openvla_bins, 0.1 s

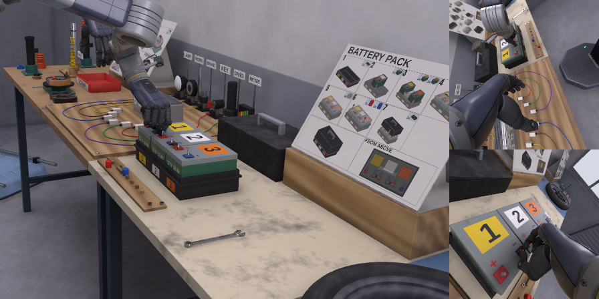R -183 -48 1434, -5 95 32, 76 25 -60, 0, tips 17 35 106, 19 55 108, 7 45 63, -10 43 56, -22 42 51. L -409 -288 1642, -24 84 48, -68 -50 54, 85, tips 15 3 124, 21 -97 125, 4 -97 125, -12 -98 122, -27 -94 107. Base. Camera 534, 6 -94 -32

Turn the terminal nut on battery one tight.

128 128 128 128 128 128 0 127 125 129 127 131 129 128 128 128 128 128 128 128 128 128 128 128 128 128 128 128 226 128 128 128 128 128 128 128 128 128 128 128 128 128 128 128 128 128 128
